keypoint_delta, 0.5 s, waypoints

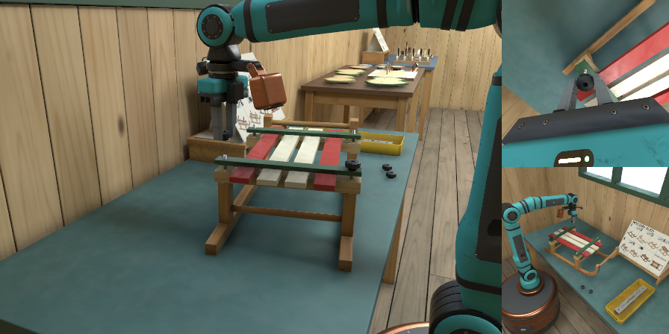R -58 241 931, 0 100 0, 64 0 77, 31. Camera 482, 0 33 95, 100 0 0

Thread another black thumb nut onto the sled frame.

R500532500506500507493500492
